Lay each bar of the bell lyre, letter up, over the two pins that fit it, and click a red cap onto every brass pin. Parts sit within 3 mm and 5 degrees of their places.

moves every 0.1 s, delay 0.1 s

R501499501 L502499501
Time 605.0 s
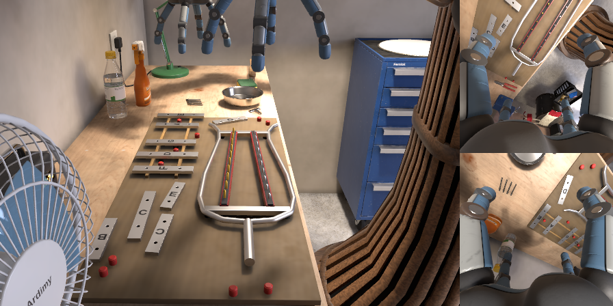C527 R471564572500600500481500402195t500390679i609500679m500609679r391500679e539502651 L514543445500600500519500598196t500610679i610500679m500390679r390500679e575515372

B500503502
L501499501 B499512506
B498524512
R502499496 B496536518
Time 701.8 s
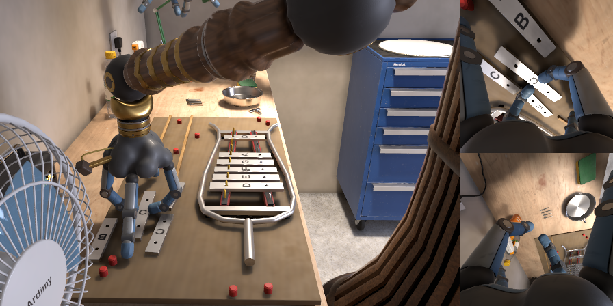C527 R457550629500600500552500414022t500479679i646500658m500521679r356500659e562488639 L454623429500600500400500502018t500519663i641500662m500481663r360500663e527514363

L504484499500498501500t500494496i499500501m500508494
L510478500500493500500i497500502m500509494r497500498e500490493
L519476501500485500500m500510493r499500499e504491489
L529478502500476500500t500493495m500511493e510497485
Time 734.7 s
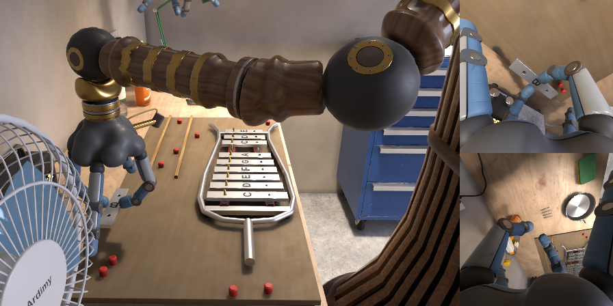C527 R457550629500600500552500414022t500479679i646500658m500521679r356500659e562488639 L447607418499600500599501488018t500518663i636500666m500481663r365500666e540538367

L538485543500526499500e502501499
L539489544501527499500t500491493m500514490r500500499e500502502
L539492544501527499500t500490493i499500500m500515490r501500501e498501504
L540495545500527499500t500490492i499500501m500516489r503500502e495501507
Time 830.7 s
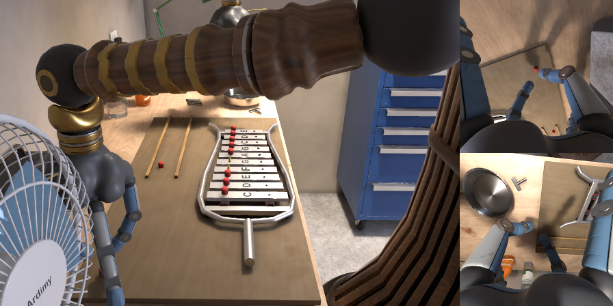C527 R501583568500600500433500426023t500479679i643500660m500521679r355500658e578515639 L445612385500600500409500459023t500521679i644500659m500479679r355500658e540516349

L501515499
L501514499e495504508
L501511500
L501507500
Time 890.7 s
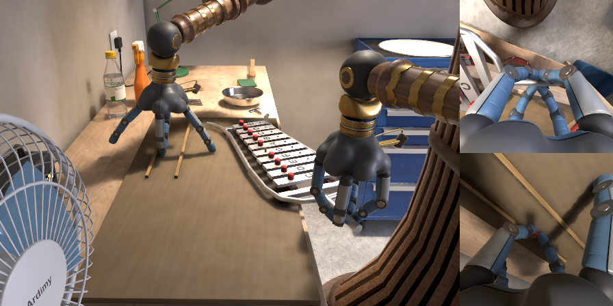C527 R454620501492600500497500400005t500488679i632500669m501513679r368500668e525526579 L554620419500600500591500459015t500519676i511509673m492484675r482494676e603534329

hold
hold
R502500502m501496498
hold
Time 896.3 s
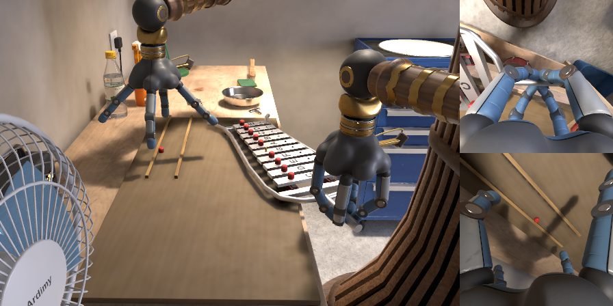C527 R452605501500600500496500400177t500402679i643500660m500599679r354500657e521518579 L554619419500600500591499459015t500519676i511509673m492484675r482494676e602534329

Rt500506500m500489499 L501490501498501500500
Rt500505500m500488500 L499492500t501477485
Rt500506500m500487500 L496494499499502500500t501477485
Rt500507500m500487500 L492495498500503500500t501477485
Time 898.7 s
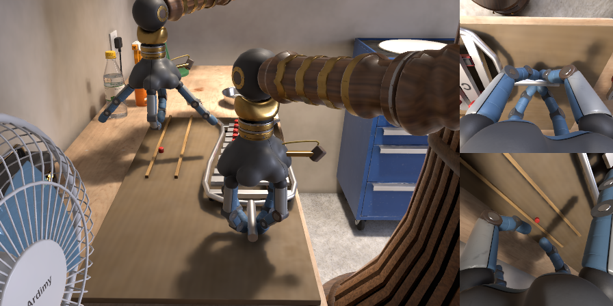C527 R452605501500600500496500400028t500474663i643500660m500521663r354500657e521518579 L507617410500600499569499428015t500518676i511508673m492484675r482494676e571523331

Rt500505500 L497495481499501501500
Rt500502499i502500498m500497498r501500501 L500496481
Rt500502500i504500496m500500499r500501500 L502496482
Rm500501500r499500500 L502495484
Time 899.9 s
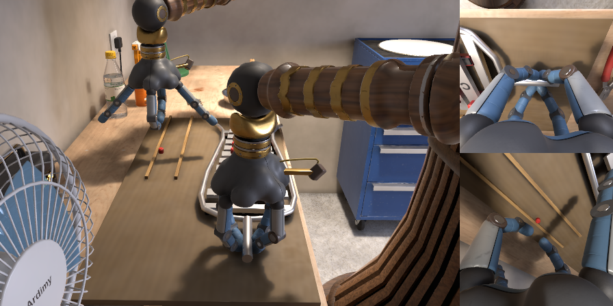C527 R452605501500600500496500400023t500479663i642500661m500521663r354500658e521518579 L506620399499600501569501428015t500518676i511508673m493483675r482493676e577521327

hold
hold
hold
L503499499500500499500t500488493i485496491m504518489r519504489
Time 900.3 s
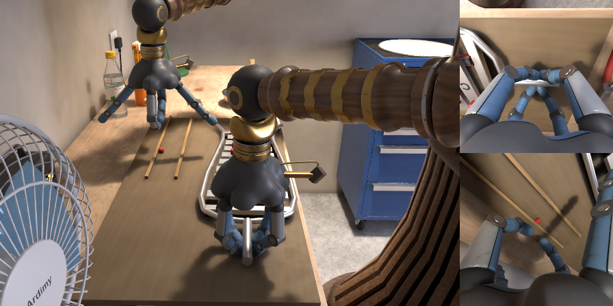C527 R452605501500600500496500400023t500479663i642500661m500521663r354500658e521518579 L506621399499600501569501427015t500518676i511508672m492483675r482493676e578521327

Lt500499500i499500500m500501500r501500500
L502497500499500500500t500501500i501500500m500499500r499500500
Lt500501499i501500499m500499499r499500499
Lt500501499i501499499m501499499r499501499
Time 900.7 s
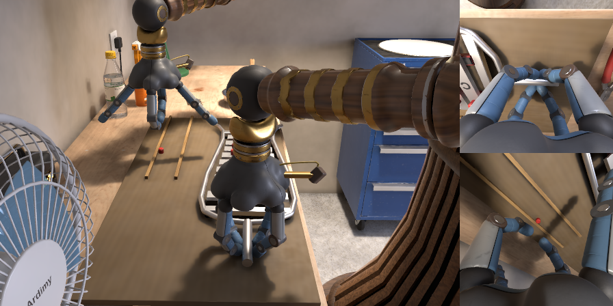C527 R452605501500600500496500400023t500479663i642500661m500521663r354500658e521518579 L506621399500600501569501428021t500521677i513509673m492480676r479492677e578521327

L502499501t500502499i502499499m501499499r499501499
Lt500508501i512496503m504493501r493504501
Lt500510502i516493505m505490502r490505502
Lt500506502i513494505m506491503r491507502
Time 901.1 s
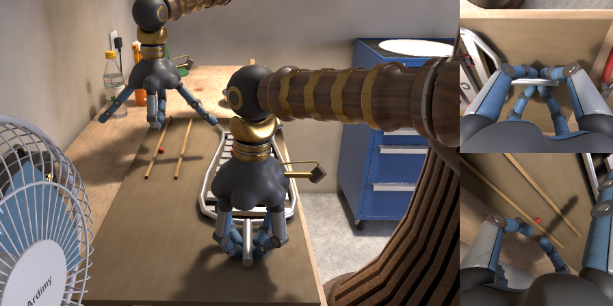C527 R452605501500600500496500400023t500479663i642500661m500521663r354500658e521518579 L506621399500600501569501427035t500528677i523504675m496474677r473496677e578521327

Lm504495502r496504501
R501499501500500499500 Lt500501501i503498502
R500500500500500497500 Lr499501501
R499505499500500496500 L501499501
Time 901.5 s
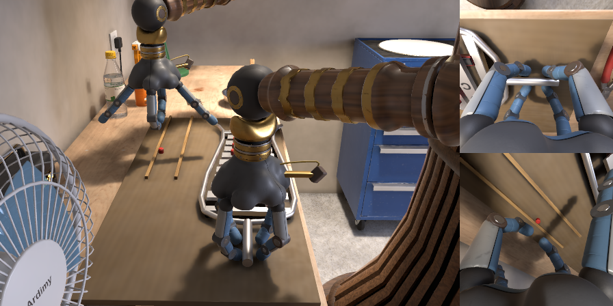C527 R452605501502600500496500400023t500479663i642500661m500521663r354500658e520518578 L506620399500600501569500427041t500530678i530501679m499470679r469500678e577521327

R498511499500501496500 L501497501r500500501
R499513499500501497500 L501494501t500501501i501499500
R500510501 L501490501
R501506501499500500500 L502485501
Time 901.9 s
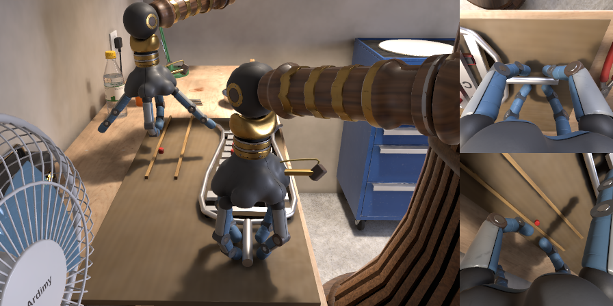C527 R451611500507600500495500400023t500479663i642500661m500521663r354500658e520520573 L506618399500600501569501428042t500531679i530500679m499469679r469500679e577520327

L502478501r500500499
R501499501500500500500 L503470499
R501499501 L504462498e499480491
L507458495e502476489
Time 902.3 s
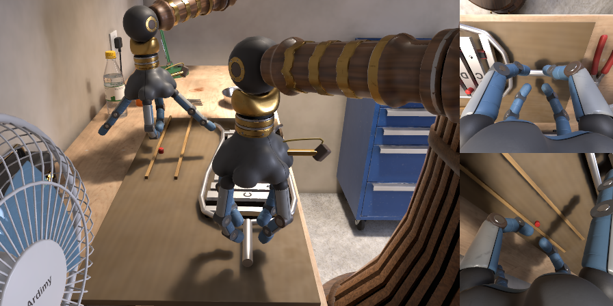C527 R451611500507600500496500400023t500479663i642500661m500521663r354500658e520520573 L507606398499600501569501427042t500531679i531500679m499469679r469500678e578514324

L512456492e507475488
L518457488
L523461484
L526469482
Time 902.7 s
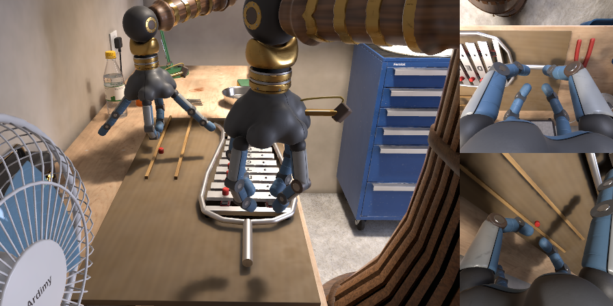C527 R451612500507600500496500400023t500479663i642500661m500521663r354500658e520520573 L514588392499600500569501428042t500531679i531500679m499469679r469500678e586503317

L527479481
L525488483
L521494485
L516499489
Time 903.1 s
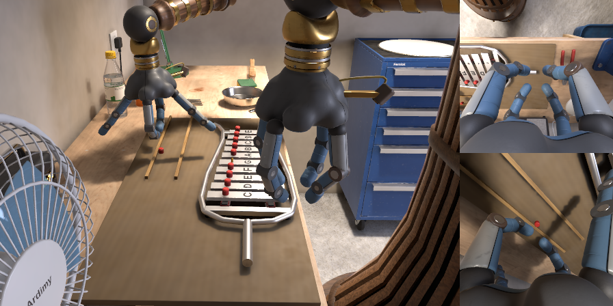C527 R452611500507600500496500400023t500479663i642500661m500521663r354500658e520520573 L524582384499600501569501427042t500531679i531500679m499469679r469500678e600498313

L511503494
L506503498
L503501499
hold
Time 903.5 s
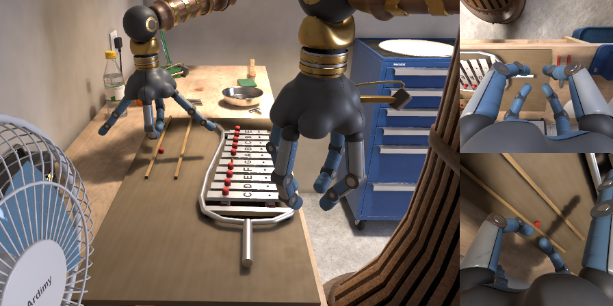C527 R451611500507600500495500400023t500479663i642500661m500521663r354500658e520520573 L527583382500600501569501427042t500531679i531500679m499469679r469500678e604498313

hold
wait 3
L501499502
L501499503
hold
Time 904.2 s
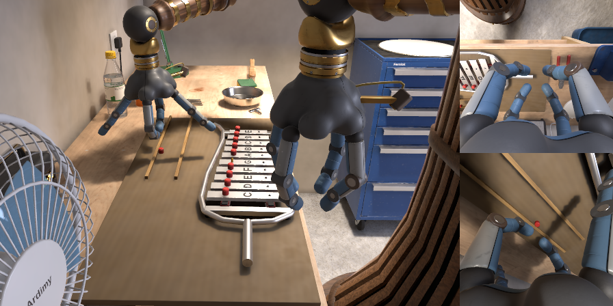C527 R451611500507600500496500400023t500479663i642500661m500521663r354500658e520520573 L527583383500600501569500428042t500531679i531500679m499469679r469500678e604498313

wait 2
Lt500503501i506500502m501496502r494500503
Lt500522506i530500508m501477506r475500507
Lt500550506i575500501m500449506r428500502
Lt500561500i593500484m500434499r406500485
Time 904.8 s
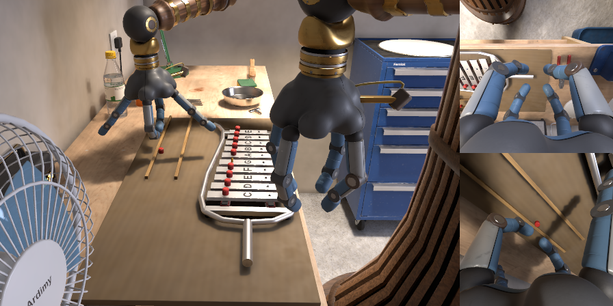C527 R451611500507600500496500400023t500479663i642500661m500521663r354500658e520520573 L527583383500600501569500427072t500546684i550500685m500455683r452500684e603498313

Lt500551494i580500471m500445494r417500472
hold
Lt500513496r481500486
Lt500505498i507500495r494500494
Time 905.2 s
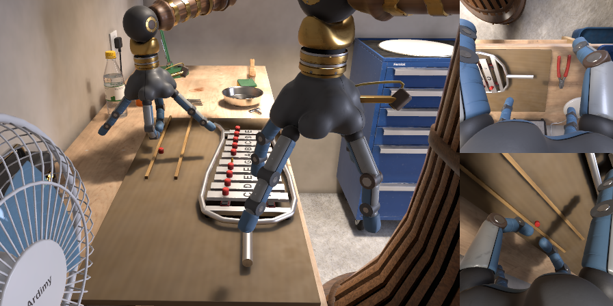C527 R451611500507600500496500400023t500479663i642500661m500521663r354500658e520520573 L527583383500600501569500427195t500607680i642500661m500392680r358500661e603498313

Lt500502499
R502501501 Lt500493500m500504500
R503504501 Lt500494500
R504509501 Lt500496500r499500500
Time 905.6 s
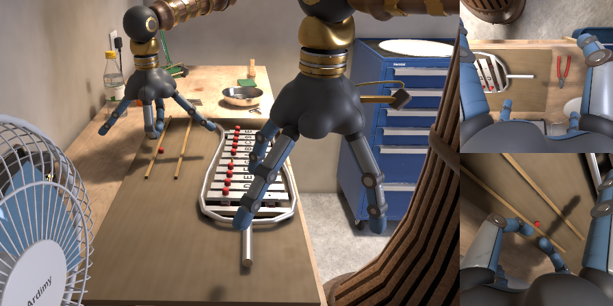C527 R452612500507600500496500400023t500479663i642500661m500521663r354500658e520521573 L527583383500600501569500427192t500605679i646500657m500393680r355500658e603498313

R505513500e500504494 Lt500498499m500503499
R504515500e500504493 Lm500503499
R503514501 Lt500497500m500504500
R502512501 Lt500497500m500505500
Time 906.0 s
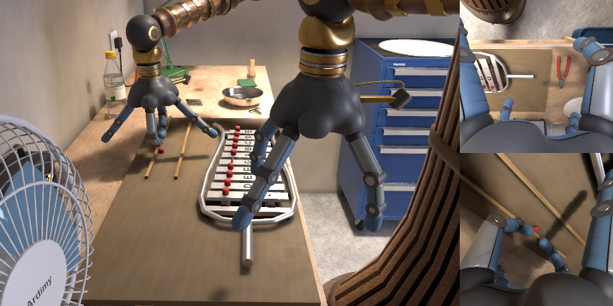C527 R453618500507600500496500400023t500479663i642500661m500521663r354500658e521523571 L527583383500600501569500427184t500602679i646500657m500398679r354500657e603498313

R501510501 Lt500497500m500505500
R501507501 Lt500497500m500504500
R502503501 Lt500497500m500504500
R501501501 Lt500497500m500504500
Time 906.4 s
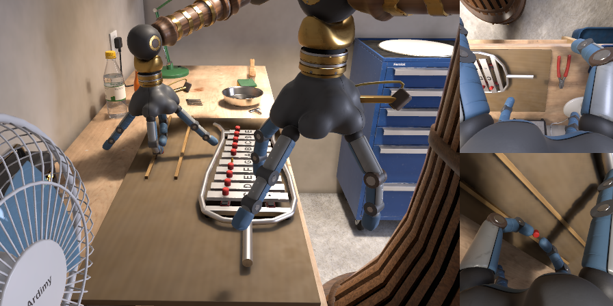C527 R453622500507600500496500400023t500479663i642500661m500521663r354500658e522525570 L527583383500600501569500427174t500597679i646500657m500404679r354500658e603498313

R501500501 Lt500497500m500504500
Lt500497500m500505500
Lt500497500m500505500
Lt500497500m500505500
Lt500497500m500505500
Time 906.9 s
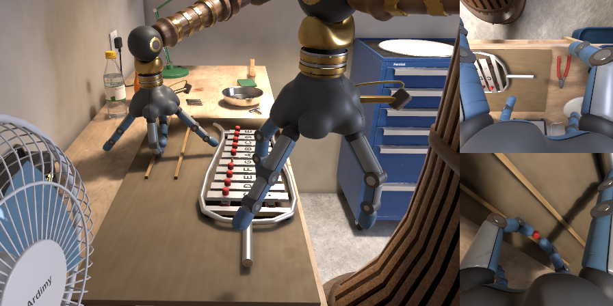C527 R453623500507600500496500400023t500479663i642500661m500521663r354500658e522525570 L527583383500600501569500427160t500591679i646500657m500412679r354500658e603498313

Lt500497500m500505500
Rt500505500i504500497m500496500 Lt500496500m500505500
Rm500495500 Lt500496500m500505500
Rt500505500m500495500 Lt500496500m500505500
Rt500505500m500495500 Lt500496500m500505500
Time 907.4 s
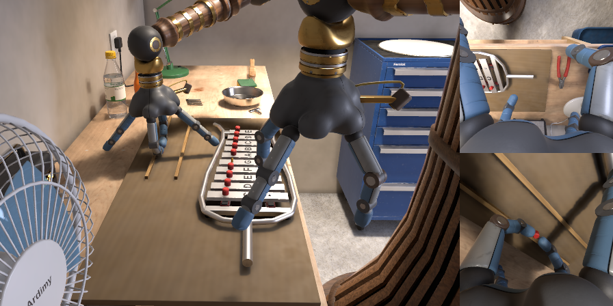C527 R453623500507600500496500400013t500484663i646500658m500517663r354500658e522525570 L527583383500600501569500427148t500586679i646500657m500419679r354500658e603498313

Rt500505500m500495500 Lt500496500m500505500
Rt500505500m500495500 Lt500496500m500505500
Rt500501499i499500501m500498498 Lt500496500m500505500
Rt500502497i495500504m500497496r503500503 Lt500496500m500505500
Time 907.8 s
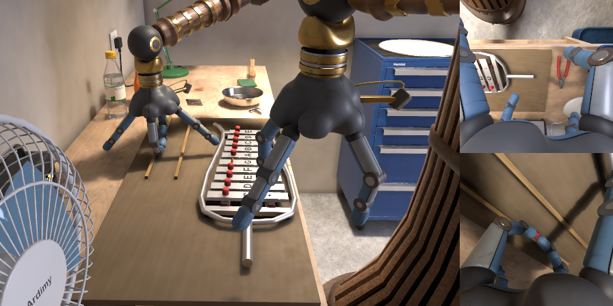C527 R453622500507600500496500400007t500487664i646500658m500514664r354500658e522524570 L527583383500600501569501427137t500581679i646500657m500425679r354500658e603498313

R501499501i493500506r505500504 Lt500496500m500505500
R501494501t500503499i492500506m500496498r506500505 Lt500496500m500505500
R503487500i492500506r505500504 Lt500497500m500505500
R506480498500498500500i494500505r506500504 Lt500496500m500505500
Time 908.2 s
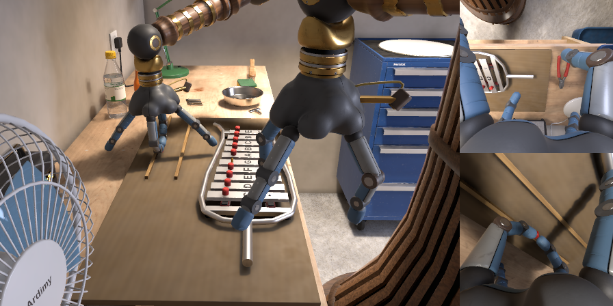C527 R453620500507600500496500400006t500488663i637500665m500514663r360500663e521524571 L527583383500600501569500427126t500576679i646500657m500431679r354500658e603498313

R512477495500495500500 Lt500495500m500505500
R522478488500491500500i497500502r505500503e497491505 Lt500495500m500505500
R532481482500488500500i501500499r504500503e497492504 Lt500495500m500505500
R537484479500485499500 Lt500495500m500505500
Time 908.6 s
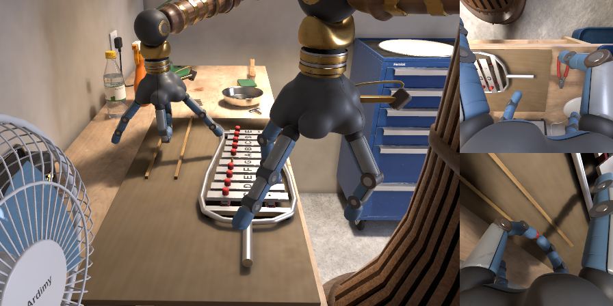C527 R462611494506600501508500400006t500488663i633500668m500514663r367500667e521520575 L527583383500600501569500427114t500570679i646500657m500437679r354500658e604498313

R541488477500483499500i499500500 Lt500495500m500505500
R542492476500483499500 Lt500495500m500505500
R542495476500483499500e497499492 Lt500495500m500505500
R541497477500483499500e496499490 Lt500495500m500505500
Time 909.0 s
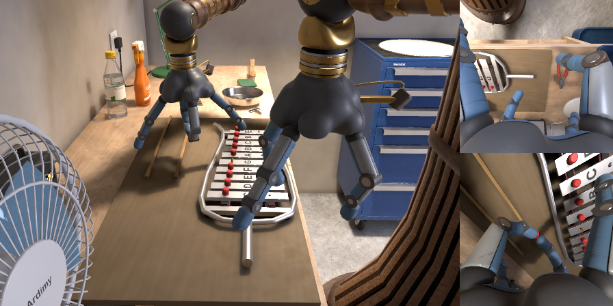C527 R479607484506600502533500406006t500488663i632500668m500514663r368500669e521520575 L527583383500600501569501427102t500563679i646500657m500442679r354500658e603498313

R538499478500484500500e497501489 Lt500495500m500505500
R535501481500486500500e498503489 Lt500495500m500505500
R531502484500488499500e498502488 Lt500495500m500505500
R525503487500490499500 Lt500495500m500505500
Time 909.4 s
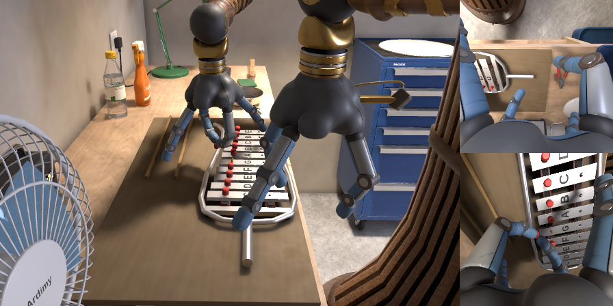C527 R494608475505600504553501415006t500488663i632500668m500514663r369500669e520521571 L527583383500600501569500427089t500557679i646500657m500448679r354500658e603498313

R518504490500493499500 L501499501t500495500m500505500
R512505493499496499500 Lt500495500m500505500
R507504497499497500500 Lt500495500m500505500
R504502500 Lt500495500m500505500
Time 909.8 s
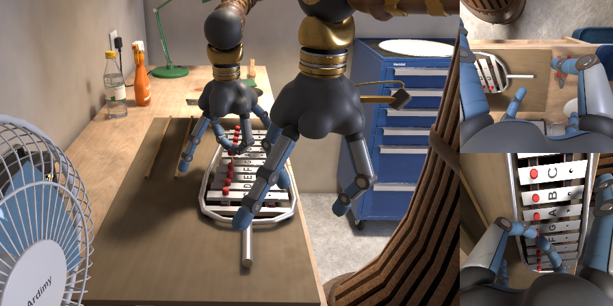C527 R499610471505600504560500420006t500488663i632500668m500514663r369500669e520522568 L527583383500600501569501427077t500550679i646500657m500454679r354500658e603498313

R502500501500500500500 Lt500495500m500505500
Lt500495500m500505500
Lt500495500m500505500
Lt500495500m500505500
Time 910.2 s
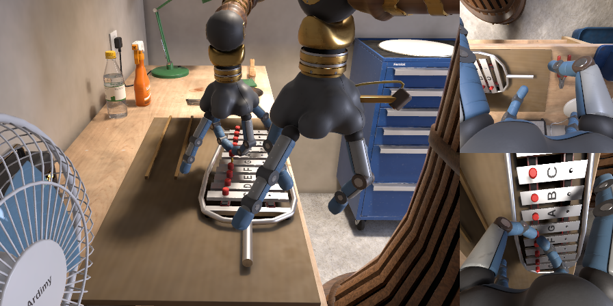C527 R500610471505600504560500420006t500488663i632500668m500514663r369500669e520522568 L527583383500600501569500427064t500544679i646500657m500460679r354500658e603498313

Lt500495500m500505500
Lt500495500m500505500
R501500500 Lt500495500m500505500
R501501499 Lt500495500m500505500
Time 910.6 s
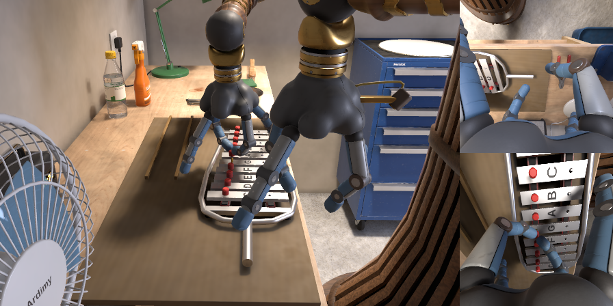C527 R500610471505600504560500420006t500488663i632500668m500514663r369500669e520522568 L527583383500600501569500427052t500537679i646500657m500466679r354500658e603498313

R502502500 Lt500495500m500505500
R501503501 Lt500495500m500505500
R501504501 Lt500495500m500506500
R501504501 Lt500495500m500506500
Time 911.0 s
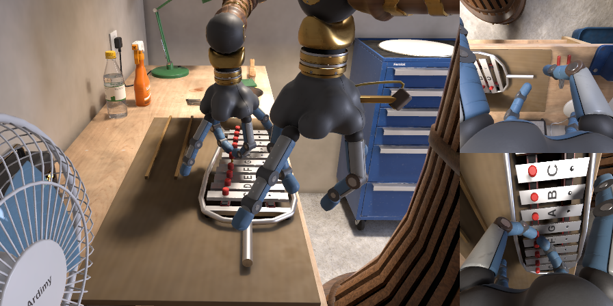C527 R500612470505600504560500420006t500488663i632500668m500514663r369500669e520523568 L527583383500600501569500427039t500531679i646500657m500472679r354500658e603498313

R501505501 Lt500495500m500506500
R501504501 Lt500495500m500506499
R501502501 Lt500495500m500506499
Lt500495500m500506500
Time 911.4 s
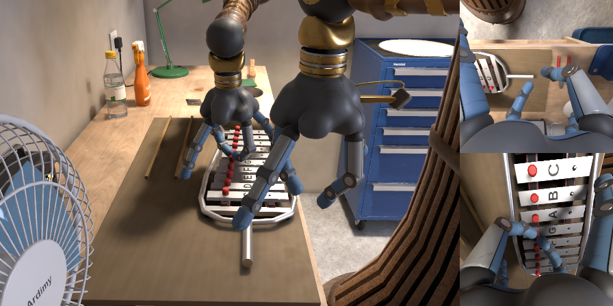C527 R500613470505600504560500420006t500488663i632500668m500514663r369500669e521524567 L527583383500600501569501427025t500524679i646500657m500480679r354500658e603498313

Lt500495500
L501499501t500495500m500505500
Lt500495500m500506500
Lt500495500m500506500
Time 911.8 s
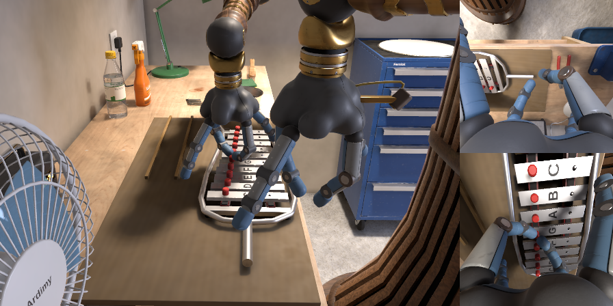C527 R500613470505600504560500420006t500488663i632500668m500514663r369500669e521524567 L527583383500600501569501427013t500518679i646500657m500485679r354500658e603498313

Lt500495500m500506500
Lt500495500m500506499
Lt500495500m500505499
Rt500502499m499497499 Lt500495500
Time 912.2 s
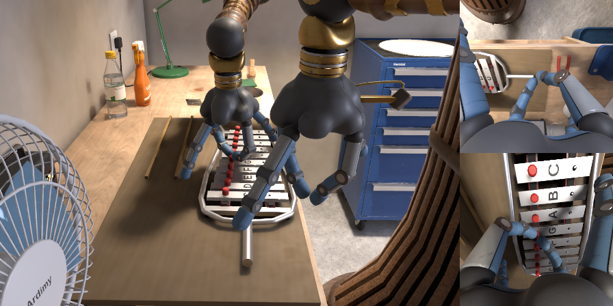C527 R500613470505600504560500420006t500488663i632500668m500514663r369500669e521524567 L527583383500600501569501427000t500511679i646500657m500492679r354500658e603498313

Rt500501500m500499500 Lt500495500m500502500
Rt500499500m500501500 Lt500496497i499500501m500507496
Rt500498500m500502500 Lt500486491i495500504m500522486r503500503
Rt500497500m500503500 Lt500492495i493500506m500513493r509500508
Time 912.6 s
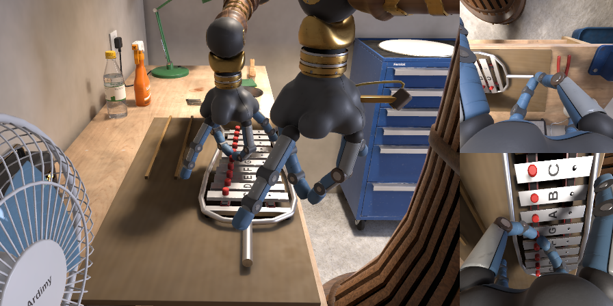C527 R500613470505600504560500420008t500487663i632500668m501515663r369500669e521524567 L527583383500600501569500427000t500508678i645500659m500494679r355500658e603498313

Rt500497500m500503500 Lt500497499i492500506m500505498r509500508
Rt500493500i503500498m500506500r497500498 Li492500506m500504498r508500506
Rt500492500i508500494m500507500r491500494 Lt500497498i492500506m500504497r503500502
Ri510500493m499505500r489500492 Li493500505r499500499
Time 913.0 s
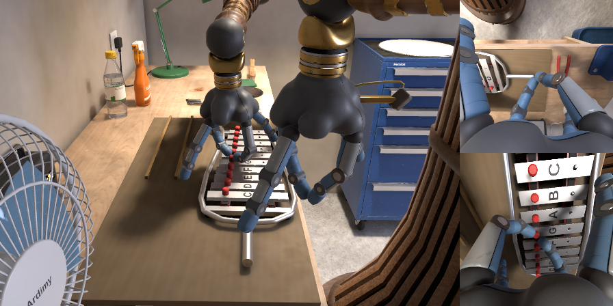C527 R500613470505600504560500420021t500480663i635500666m501521663r364500666e521524567 L527583383500600501569500427000t500509679i635500667m500493679r368500669e603498313

Ri509500493r491500493 Lt500497498i496500503
Ri506500495r495500495 Li498500501
R501497501i504500497r497500497 Lr495500496
R501495501r497500497 Lt500498498i501500499r495500496
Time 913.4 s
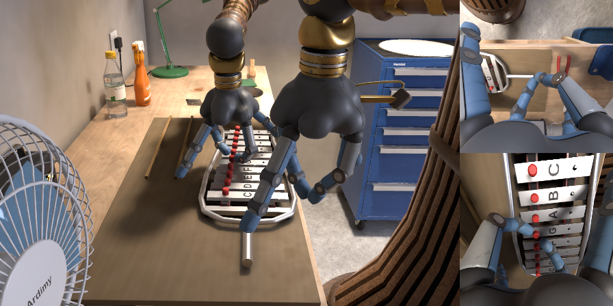C527 R500613470505600504560500420026t500477663i645500658m500523663r358500661e521524567 L527583383500600501569500427000t500509679i630500669m500493679r367500669e603498313

R501492501
R501490501
R501489501r495500496 Lm500504498
R501486502 L501499502
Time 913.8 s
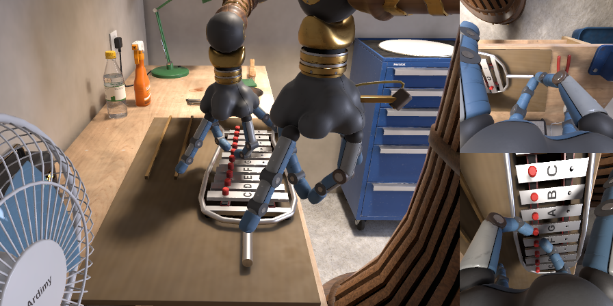C527 R500609470505600504560500420026t500477663i646500658m500523663r357500660e520523568 L527583383500600501569500427000t500510678i631500668m500494679r367500668e603498313

R500479503r497500497e494488502 L499498507m500503498
R499473507 L497497514
R495469517 L494497523
R492468527 L491498532e465507507
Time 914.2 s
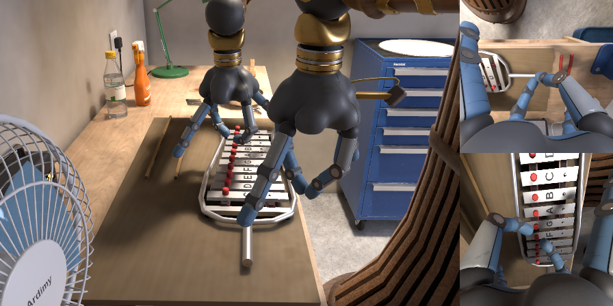C527 R499598474505600504560500420026t500477663i646500658m500523663r354500657e518517572 L525582388500600501569501428000t500510678i632500668m500493678r367500668e598499314

R488470536499500500500 L489500541
R486475542499500501500 L487502547
R485480545e509486535 L485504550t500498499
R485483546e510485534 L485504551
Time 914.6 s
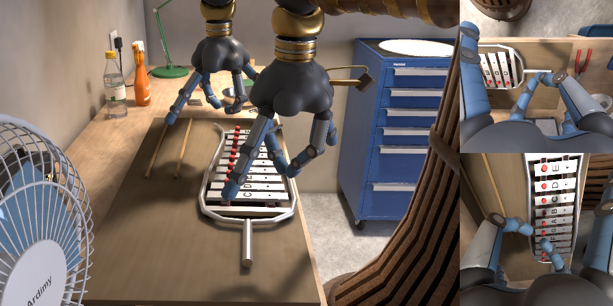C527 R493587491504600503560500420026t500477663i646500658m500523663r354500657e522510588 L519583407500600500569500428000t500510678i632500668m500493678r367500668e577506321

R484486546500500501500e513487534 L485505551
R484489547e515489534 L486506551
R484491548e516490532 L486507552
R484492548499500501500e518491531 L485508551
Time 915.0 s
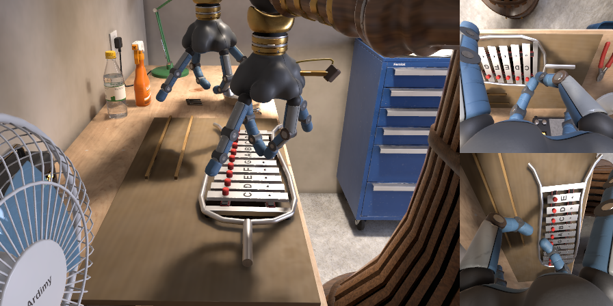C527 R485582511503600502560500420026t500477663i646500658m500523663r354500657e529505604 L513586429500600500569500428000t500510678i632500668m500493678r367500668e556514335

R484494548e519492529 L485509551
R484496549e518493526 L485510551
R484497549500500501500e518493524 L486513549
R485498546e518494522 L487515547
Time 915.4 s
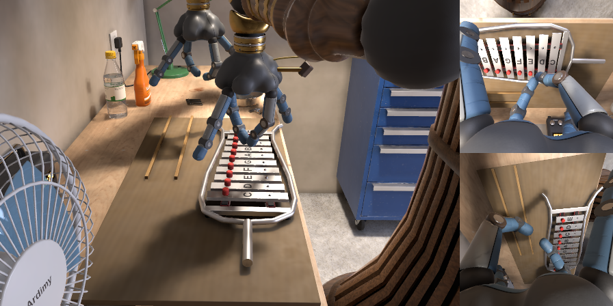C527 R478581533502600501560500420026t500477663i646500658m500523663r354500657e538502616 L506591452501600500569499428000t500510678i632500668m500493678r367500668e539520353

R486499541500500501500e515496517 L488516542
R488501536500500501500e512497513 L489517535
R490502529 L492518526
R492503522500500501500 L495517517
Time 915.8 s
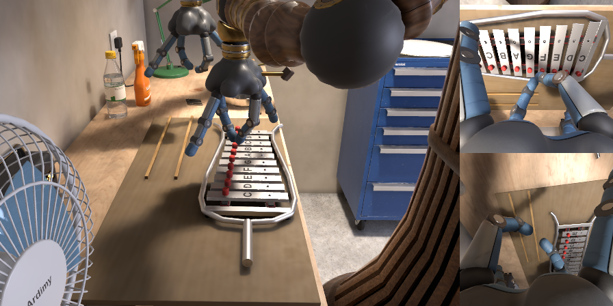C527 R472581549501600500560500420026t500477663i646500658m500523663r354500657e545500623 L501599468501600500569499428000t500510678i632500668m500493678r367500668e530525368

R496503514 L498514508
R498503508 L500510503
R500501503 L501505500
R501500500
